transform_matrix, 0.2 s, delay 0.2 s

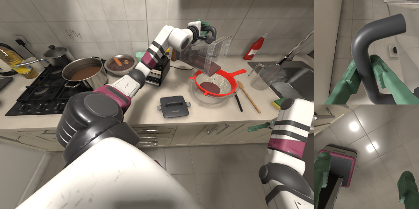R 564 -211 89, 0 0 -100, 0 -100 0, 100. L 709 285 375, 100 -4 -4, -5 -29 -96, 10. Camera 107 51 582, 42 39 -82, 68 -73 0
right matrix: 1.000 0.000 -0.003 0.564 0.000 -1.000 -0.001 -0.211 -0.003 0.001 -1.000 0.089; gripper: 0.100
left matrix: -0.026 -0.054 0.998 0.709 -0.956 -0.289 -0.041 0.285 0.291 -0.956 -0.044 0.375; gripper: 0.010

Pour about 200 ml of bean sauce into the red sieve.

right matrix: 1.000 0.000 0.000 0.562 0.000 -1.000 0.000 -0.212 0.000 0.000 -1.000 0.091
left matrix: -0.028 -0.048 0.998 0.706 -0.962 -0.272 -0.040 0.281 0.273 -0.961 -0.038 0.381; gripper: 0.001
